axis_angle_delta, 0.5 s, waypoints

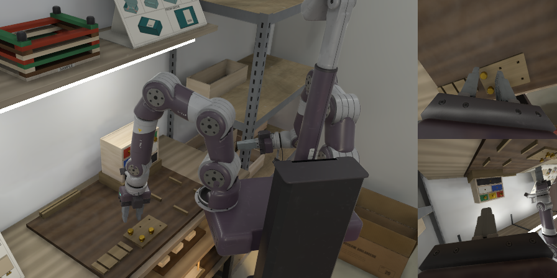R 421 1 211, 26 93 -26, -96 28 1, 0. L 209 433 86, 7 11 -99, 19 -98 -10, 36. Base. Camera -866 490 1042, 83 -23 -51, -22 -97 8

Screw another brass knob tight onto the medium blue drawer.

right position: 0.0 0.0 0.0; gripper: 0.0
left position: -2.1 0.5 -0.7; rotation: -0.84 0.46 0.29 7.1
